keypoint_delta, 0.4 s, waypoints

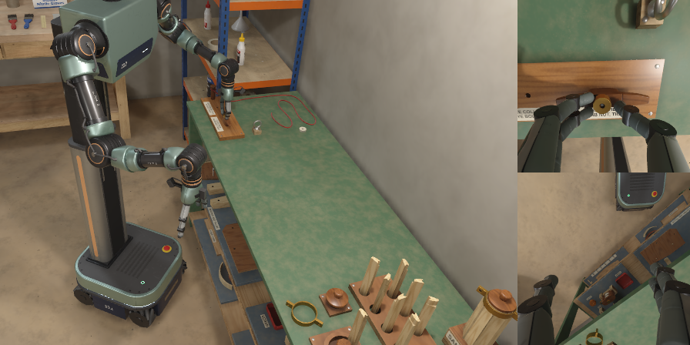R -118 1057 1068, 0 100 0, 35 0 94, 126, tips 0 -75 146, 12 74 147, -12 74 147. L -48 1173 1887, 0 100 0, 26 0 -97, 28, tips 0 23 146, 12 -22 147, -12 -22 147. Base. Camera 1246, 6 62 78, 100 -9 0

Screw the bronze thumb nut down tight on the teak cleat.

R500500500t500500500i500500500m500500500 L500500500498500509501500493t500495500i500505500m500504500 B500500500
